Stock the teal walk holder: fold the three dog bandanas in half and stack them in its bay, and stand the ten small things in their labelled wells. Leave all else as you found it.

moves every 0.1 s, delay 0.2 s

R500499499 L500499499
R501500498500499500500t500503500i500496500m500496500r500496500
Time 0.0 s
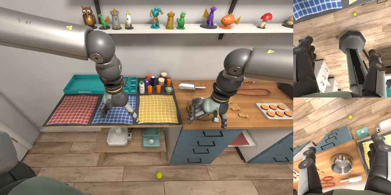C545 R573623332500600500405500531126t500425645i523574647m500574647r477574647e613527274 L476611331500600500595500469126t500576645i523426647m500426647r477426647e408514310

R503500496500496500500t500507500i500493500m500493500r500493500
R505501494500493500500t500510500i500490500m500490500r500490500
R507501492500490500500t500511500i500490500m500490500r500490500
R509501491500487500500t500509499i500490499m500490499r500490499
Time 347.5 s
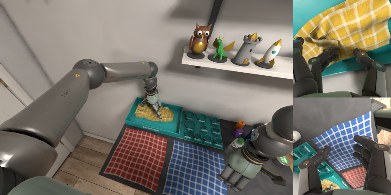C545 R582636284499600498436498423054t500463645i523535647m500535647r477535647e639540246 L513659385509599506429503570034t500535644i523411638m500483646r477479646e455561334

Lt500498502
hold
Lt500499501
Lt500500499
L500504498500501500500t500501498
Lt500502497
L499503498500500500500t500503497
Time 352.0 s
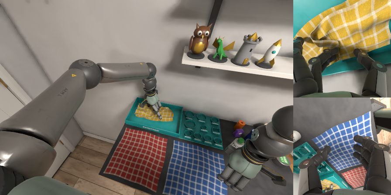C545 R582636284499600498436498423054t500463645i523535647m500535647r477535647e639540246 L513660385511599509429502570035t500537644i523411638m500484645r477479646e452562334

L499504498t500494502
Lt500493501
hold
Lt500495499
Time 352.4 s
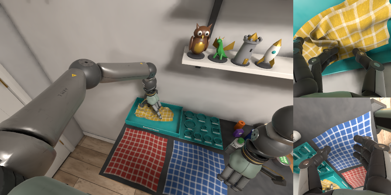C545 R582636284499600498436498423054t500463645i523535647m500535647r477535647e639540247 L513659385511599509429501570034t500535646i523411638m500483646r477479646e453561334

Lt500496498
L500504497t500499497
Lt500501497
Lt500504497
Lt500506499
L498503498500500500500t500503501
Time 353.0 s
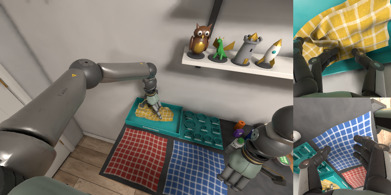C545 R582636284499600498436498423054t500463645i523535647m500535647r477535647e639540246 L513660385511599509429501570030t500532644i523411638m500484645r477479646e453561334

Lt500500502
hold
Lt500498502
Lt500497502
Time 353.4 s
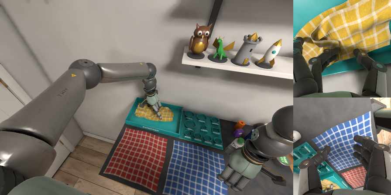C545 R582636284499600498436498423054t500463645i523535647m500535647r477535647e639540246 L513660385511599509429502570033t500536644i523411638m500485645r477479646e452562334

Lt500496502
L499504498t500496502
hold
Lt500497500
Lt500499499
L499504498t500500497
Lt500502497
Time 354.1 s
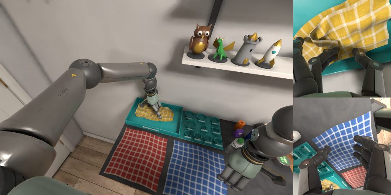C545 R582636284499600498436498423054t500463645i523535647m500535647r477535647e639540247 L513659385510599510429500570032t500533646i523411638m500483646r477479646e453561334

Lt500503497
hold
Lt500501500
Lt500499502m500494502r500496501
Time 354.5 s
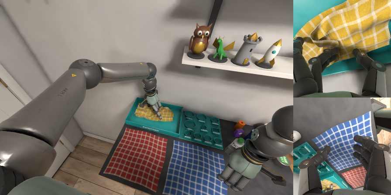C545 R582636284499600498436498423054t500463645i523535647m500535647r477535647e639540246 L513660385511599509429501570033t500535643i523411638m500484645r477479646e452561334

Lm500492501r500496500
Lr500497500
Lm500492502
Lt500498501
Lt500498502m500496501
hold
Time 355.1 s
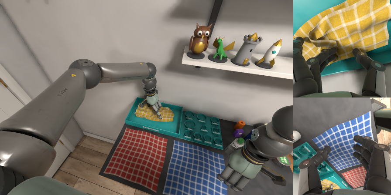C545 R582636284499600498436498423054t500463645i523535647m500535647r477535647e639540246 L513659385511599509429501570038t500534645i523411638m500479646r477476647e452561334

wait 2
Lt500500499
Lt500500498
Lt500501497
Lt500501497
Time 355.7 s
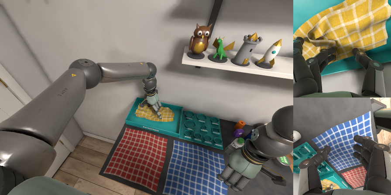C545 R582636284499600498436498423054t500463645i523535647m500535647r477535647e639540246 L513659385510599510429501570039t500534646i523411638m500477646r477476647e452561334

Lt500501498
L499503498499500499500t500501500
Lt500500501
Lt500500502
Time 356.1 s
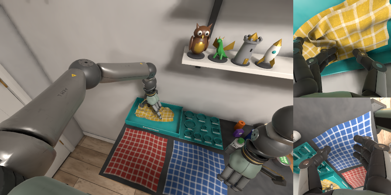C545 R582636284499600498436498423054t500463645i523535647m500535647r477535647e639540246 L513660385511599509429502570039t500535643i523411638m500478645r477476647e452561334

L498504498t500499503
Lt500497503
Lt500497503
L499505498
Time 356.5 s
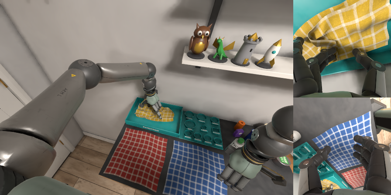C545 R582636284499600498436498423054t500463645i523535647m500535647r477535647e639540246 L513659385512599509429502570039t500534644i523411638m500478646r477476647e452562334

Lt500499501
Lt500501500
L499506498t500502499
Lt500504497
L499505498t500505497
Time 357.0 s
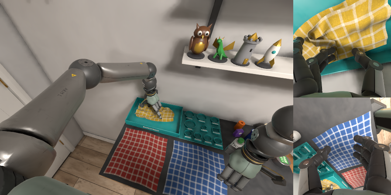C545 R582636284499600498436498423054t500463645i523535647m500535647r477535647e639540247 L513659385511599509429501570039t500533646i523411638m500476646r477476647e452561334

Lt500505497
hold
Lt500500501
Lt500498502
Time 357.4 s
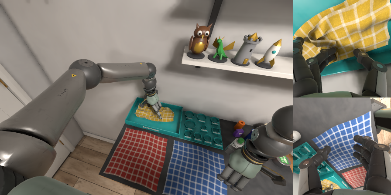C545 R582636284499600498436498423054t500463645i523535647m500535647r477535647e639540246 L513660385512599508429502570041t500537643i523411638m500478645r477476647e452562334

Lt500497502
Lt500496502
Lt500495502
Lt500495503
Lt500494502
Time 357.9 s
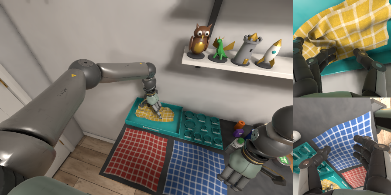C545 R582636284499600498436498423054t500463645i523535647m500535647r477535647e639540246 L513659385512599509429502570041t500536644i523411638m500477646r477476647e452562334

hold
Lt500495500
L500505497499500500500t500496498
L500504497t500498497
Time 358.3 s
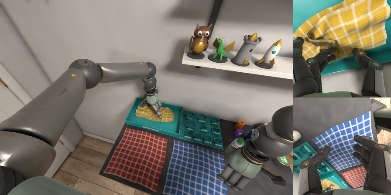C545 R583636284499600498436498423054t500463645i523535647m500535647r477535647e639540247 L513659386511599509429501570040t500534647i523411638m500476646r477476647e452561334

Lt500501497
Lt500503497
L498503498t500505498
L498503498500500500500t500503500
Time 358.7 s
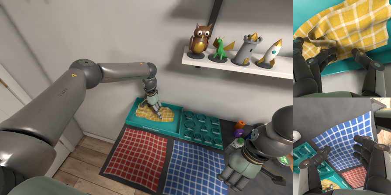C545 R582636284499600498436498423054t500463645i523535647m500535647r477535647e639540246 L513659385511599509429501570037t500533644i523411638m500478645r477476647e453561334

Lt500501501
Lt500499502
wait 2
Lt500498501
L498503498499500499500t500497502
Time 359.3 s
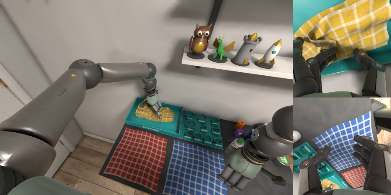C545 R582636284499600498436498423054t500463645i523535647m500535647r477535647e639540246 L513660385511599509429502570040t500535644i523411638m500478645r477476647e452562334

L499504498t500496502
Lt500496502
L499505498
L499505498t500497499
Lt500499498
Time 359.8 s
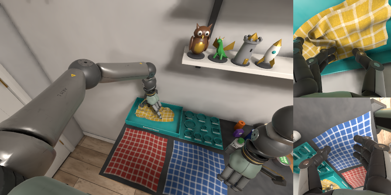C545 R582636284499600498436498423054t500463645i523535647m500535647r477535647e639540246 L513659385511599509429502570040t500534646i523411638m500476646r477476647e452562334

Lt500501497
Lt500502497
hold
Lr500497500
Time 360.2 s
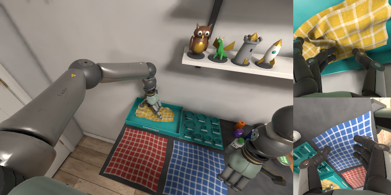C545 R582636284499600498436498423054t500463645i523535647m500535647r477535647e639540246 L513659385511599509429502570040t500534644i523411638m500477646r477476647e452562334

Lt500500501m500491501r500493500
Lt500500502
Lr500494500
Lt500499503m500493501
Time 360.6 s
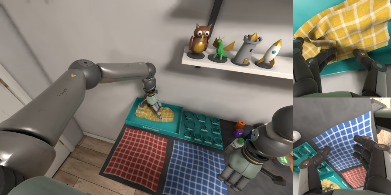C545 R582636284499600498436498423054t500463645i523535647m500535647r477535647e639540246 L513660385512599508429503570041t500535643i523411638m500476645r477472647e452562334

Lt500498503
Lt500497503
Lt500498502
Lt500499501
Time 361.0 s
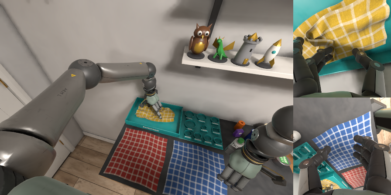C545 R582636284499600498436498423054t500463645i523535647m500535647r477535647e639540246 L513659385512599509429502570047t500534645i523411638m500469646r477468647e452562334

L499505498t500501499
Lt500503497
Lt500505497
Lt500505497
hold
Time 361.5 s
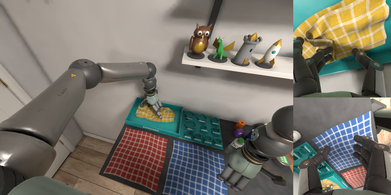C545 R582636284499600498436498423054t500463645i523535647m500535647r477535647e639540246 L513659385511599509429502570048t500534645i523411638m500468646r477467647e452561334

Lt500502499
Lt500499501
L498504499t500498502
hold
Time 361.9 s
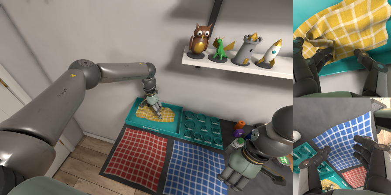C545 R582636284499600498436498423054t500463645i523535647m500535647r477535647e639540246 L513660385512599508429503570050t500537643i523411638m500469645r477467647e452562334

L499504498t500496503
L499504498499501500500t500495503
hold
Lt500494502
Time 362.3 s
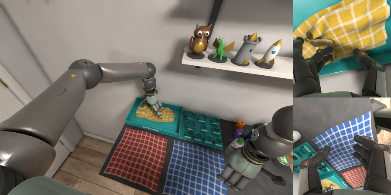C545 R582636284499600498436498423054t500463645i523535647m500535647r477535647e639540247 L513659385512599509429502570049t500535645i523411638m500468646r477467647e452562334

L500506497499500499500t500495500
L500506497t500495499
Lt500498497
Lt500501497
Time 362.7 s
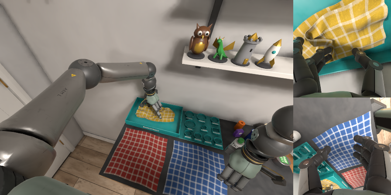C545 R583636284499600498436498423054t500463645i523535647m500535647r477535647e639540247 L513659386511599509429502570048t500533646i523411638m500468646r477467647e452561334

L500504497499500500500t500504497
hold
hold
L498503498t500500501
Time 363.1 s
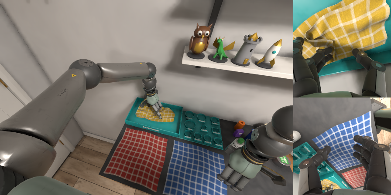C545 R582636284499600498436498423054t500463645i523535647m500535647r477535647e639540246 L513660385511599509429502570047t500534643i523411638m500469645r477467647e452562334

Lt500499502
hold
L499504498t500498502
L499504498t500496502
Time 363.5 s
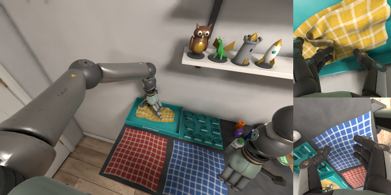C545 R582636284499600498436498423054t500463645i523535647m500535647r477535647e639540246 L513660385512599508429502570048t500535644i523411638m500469645r477467647e452562334

Lt500495502
Lt500494502
Lt500494501
Lt500496499
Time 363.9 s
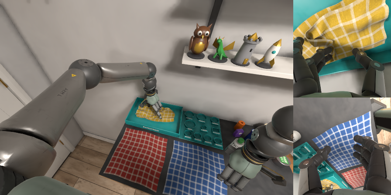C545 R582636284499600498436498423054t500463645i523535647m500535647r477535647e639540246 L513659385511599509429502570048t500534645i523411638m500468646r477467647e452562334

L500505497t500497498
L500504497t500501497
Lt500503497
Lt500505497
L498503498500500500500t500505499
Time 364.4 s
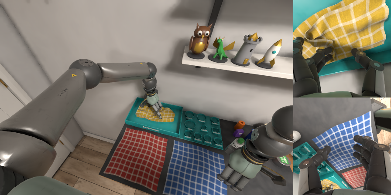C545 R582636284499600498436498423054t500463645i523535647m500535647r477535647e639540246 L513659385511599509429501570046t500532645i523411638m500468646r477467647e453562334

Lt500502501
Lt500500502
Lt500498502
hold
Lt500497502
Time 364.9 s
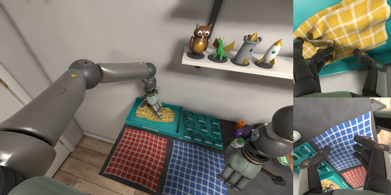C545 R582636284499600498436498423054t500463645i523535647m500535647r477535647e639540246 L513660385511599509429502570049t500536643i523411638m500470645r477467647e452562334

L499503498499500499500t500495502
L499504498t500494501
Lt500493501
Lt500494499
hold
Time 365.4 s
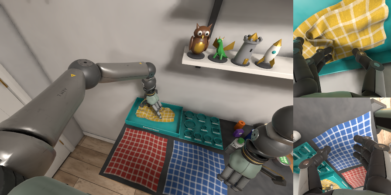C545 R583636284499600498436498423054t500463645i523535647m500535647r477535647e639540246 L513659385512599509429502570048t500533646i523411638m500468646r477467647e452562334

L500504497t500497497
Lt500500497
Lt500503497
Lt500506499
Lt500505501
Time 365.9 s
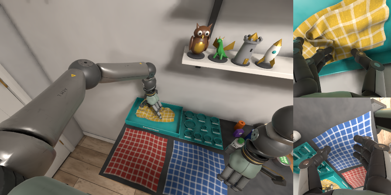C545 R582636284499600498436498423054t500463645i523535647m500535647r477535647e639540246 L513660385512599508429503570044t500531643i523411638m500469645r477467647e452562334

Lt500503502
Lt500500502
Lt500499503
L499502498501500502500t500498503
L499501498502500503500t500497503
L499501497503500503500
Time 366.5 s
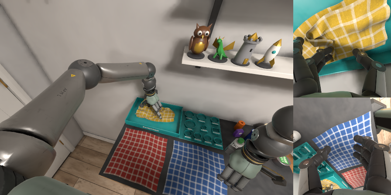C545 R582636284499600498436498423054t500463645i523535647m500535647r477535647e639540246 L513659385512599508429503570048t500534644i523411638m500469646r477467647e452562334

L499501497503499503500
Lt500500499
Lt500502498
hold
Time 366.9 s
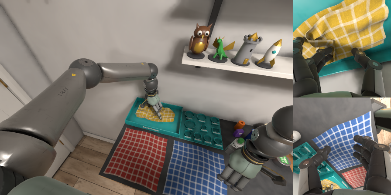C545 R582636284499600498436498423054t500463645i523535647m500535647r477535647e639540246 L513659385508599512428497570045t500532647i523411638m500469646r477467647e453561334

hold
Lt500510499
Lt500515500
Lt500512500
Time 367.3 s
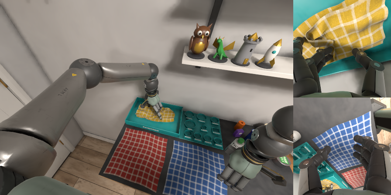C545 R582636284499600498436498423054t500463645i523535647m500535647r477535647e639540246 L513659385507599512428497569047t500534645i523411638m500469646r477467647e453561334

Lt500508501
Lt500505501
Lt500504501
Lt500504501
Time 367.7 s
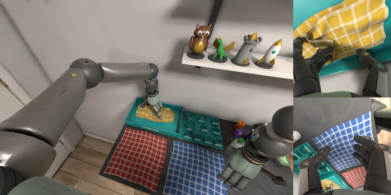C545 R582636284499600498436498423054t500463645i523535647m500535647r477535647e639540246 L513659385507599512428497569059t500546645i523411638m500469646r477467647e453561334

Lt500504501
Lt500504500
Lt500505500
Lt500505500
hold
Lt500504500
L498502498500498500500t500504500
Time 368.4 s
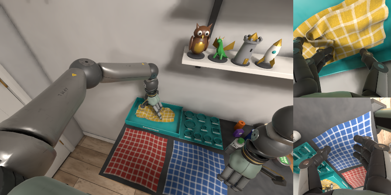C545 R582636284499600498436498423054t500463645i523535647m500535647r477535647e639540246 L513659385507599512428497569068t500555647i523411638m500469646r477467647e453561334

L498502497500495500500
L497501497500493501500t500503500
L497501497500493501500t500503500
L498502497500493500500t500503500
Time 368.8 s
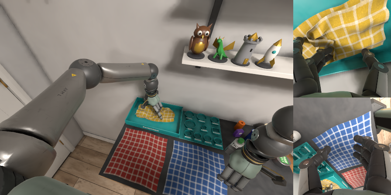C545 R582636284499600498436498423054t500463645i523535647m500535647r477535647e639540246 L513659384507599513425497566071t500558647i523411638m500469645r477467647e453561334

L498502496500493500500t500503500
L497501496500493501500t500503500
L497502497500493501500t500503500
L498502497500493500500t500503500
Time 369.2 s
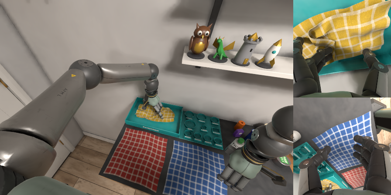C545 R582636284499600498436498423054t500463645i523535647m500535647r477535647e639540246 L512659384506599513418497558075t500562647i523411638m500469645r477467647e452562334

L498502497500494500500t500504500
L498501498501496501500
L498501498t500504499
Lt500504499
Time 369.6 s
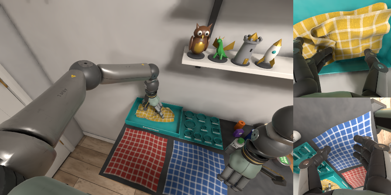C545 R582636284499600498436498423054t500463645i523535647m500535647r477535647e639540246 L512659383505599513414497550078t500565647i523411638m500470645r477467647e452563334

Lt500504499
Lt500504499
hold
L498502499499500500500t500503499
L498503499499500499500t500503499
L498504499499500498500
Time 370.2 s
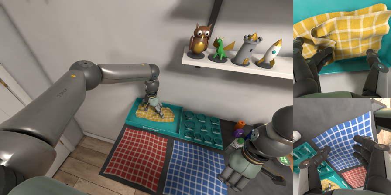C545 R582636284499600498436498423054t500463645i523535647m500535647r477535647e639540246 L512659383504599514413496549084t500571646i523411638m500469645r477467647e452562334

L498504499499500498500t500503499
L498503499499501499500
L498504499499501499500
L498504499499500498500
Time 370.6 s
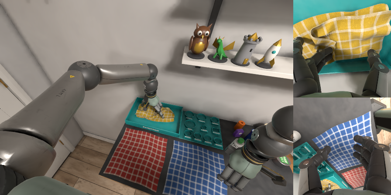C545 R582636284499600498436498423054t500463645i523535647m500535647r477535647e639540246 L512659383506599513413499549086t500573645i523411638m500470645r477467647e451563334

L498504499499500499500
hold
hold
hold
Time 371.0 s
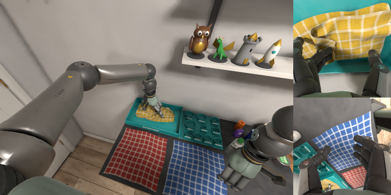C545 R582636284499600498436498423054t500463645i523535647m500535647r477535647e639540246 L512660383509599511413502550088t500575644i523411638m500470645r477467647e450564334

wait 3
L498505499499500499500
hold
L498504499t500499501
hold
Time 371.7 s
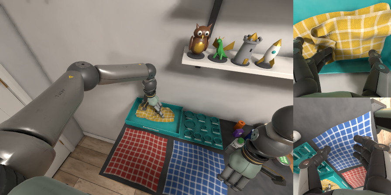C545 R582636284499600498436498423054t500463645i523535647m500535647r477535647e639540247 L512660383509599511413503550088t500576644i523411638m500470645r477467647e450564334

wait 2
Lm500494501r500493500
Lm500490501r500490501
Lr500490501
Lm500490501r500490500
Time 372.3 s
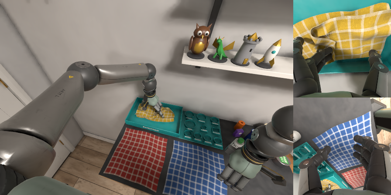C545 R582636284499600498436498423054t500463645i523535647m500535647r477535647e639540247 L512660384509599511413502550089t500576644i523411638m500469645r477466647e450564334

Lm500490500r500492499
Lm500490500r500494499
Lm500491500
Lt500498501
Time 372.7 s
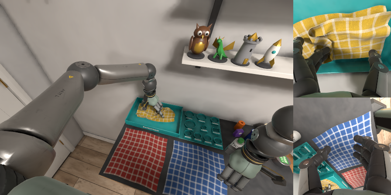C545 R582636284499600498436498423054t500463645i523535647m500535647r477535647e639540246 L512660384509599511413502549096t500576644i523411638m500462646r477454647e450564334

Lm500495501
L498504498t500497501
Lm500496501
Lm500496501
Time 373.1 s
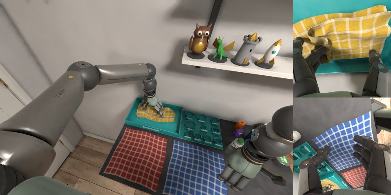C545 R582636284499600498436498423054t500463645i523535647m500535647r477535647e639540246 L512660384509599511413502549103t500576644i523411638m500456646r477451647e450564334

Lt500497501
hold
hold
hold
hold
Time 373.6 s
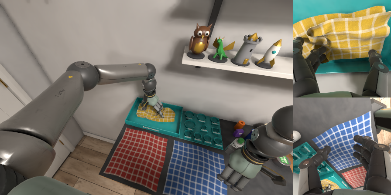C545 R582636284499600498436498423054t500463645i523535647m500535647r477535647e639540246 L512660384509599511413503550104t500575644i523411638m500454646r477451647e450563334

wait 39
Lm500491500r500494500
Lm500492500
Lr500494500
Lm500494500r500495500
Lr500496500
Lr500496500
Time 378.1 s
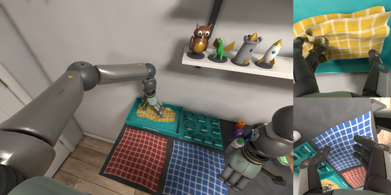C545 R582636284499600498436498423054t500463645i523535647m500535647r477535647e639540246 L512660384509599511413503550109t500576644i523411638m500449646r477446647e450564334

Lm500496500r500497500
Lm500496500r500497500
Lr500497500
Lm500496500r500497500
Lr500497500
Lr500497500
Lm500497500r500497500
Lr500497500
hold
Lm500499501r500496499
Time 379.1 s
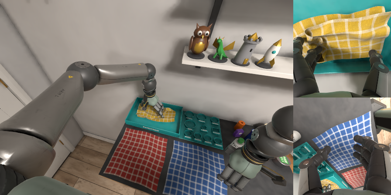C545 R582636284499600498436498423054t500463645i523535647m500535647r477535647e639540246 L512660384509599511413503550114t500576644i523411638m500445646r477435647e450564334

Lm500494499r500495499
Lm500493499
Lr500496499
Lm500495499r500497499
Lm500496500r500497500
hold
